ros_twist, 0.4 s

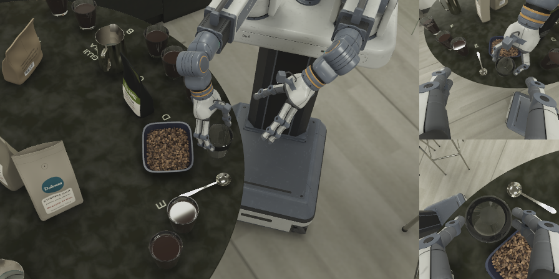R 540 -166 88, 13 35 -93, 94 -35 0, 83, tips 0 -52 145, 12 48 147, -12 48 147. L 555 -49 231, 31 -61 -73, -93 -34 -10, 126, tips 0 75 145, 12 -74 147, -12 -74 147. Camera 1418 -26 1297, -57 -11 -81, -24 97 4

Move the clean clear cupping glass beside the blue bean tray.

right_twist: {linear: {x: -0.011, y: -0.034, z: 0.148}, angular: {x: 0.00, y: 0.00, z: 0.00}}
right_gripper: {position: 0.118}
right_thumb: {thumb_x: 0.000, thumb_y: -0.024, thumb_z: 0.001}
right_index: {index_x: 0.000, index_y: 0.023, index_z: 0.001}
right_middle: {middle_x: 0.000, middle_y: 0.024, middle_z: 0.000}
left_twist: {linear: {x: 0.000, y: 0.000, z: 0.000}, angular: {x: 0.00, y: 0.00, z: 0.00}}
left_gripper: {position: 0.126}
left_thumb: {thumb_x: 0.000, thumb_y: 0.000, thumb_z: 0.000}
left_index: {index_x: 0.000, index_y: 0.000, index_z: 0.000}
left_middle: {middle_x: 0.000, middle_y: 0.000, middle_z: 0.000}
